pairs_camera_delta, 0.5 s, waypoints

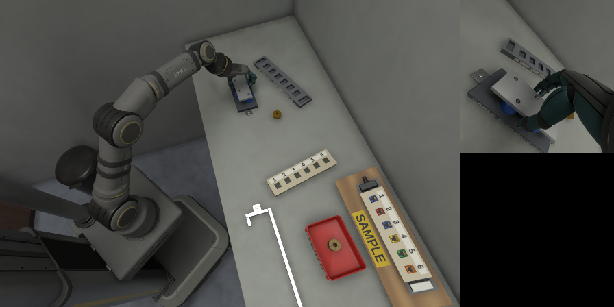R 40 -250 882, 12 40 91, 96 -27 -1, 54, tips 12 5 105, 17 71 105, 3 72 105. Base. Camera 1536, -12 -43 -90

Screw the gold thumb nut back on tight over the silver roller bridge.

position x=-1 y=-6 z=-13 grip=+4 thumb thumb_x=+0 thumb_y=-1 thumb_z=+0 index index_x=+0 index_y=+3 index_z=+0 middle middle_x=+0 middle_y=+3 middle_z=+0 | base forward=+0 left=+0 turn_left=+0.0
